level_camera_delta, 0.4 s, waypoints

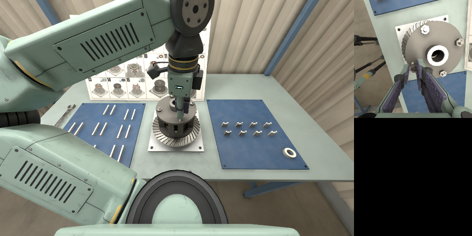R 13 275 258, 0 100 0, 21 0 98, 16. Base. Head 0 50. Camera 459, 0 77 64, 100 0 0

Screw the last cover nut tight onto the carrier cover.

R499502500500500500493 B500500500
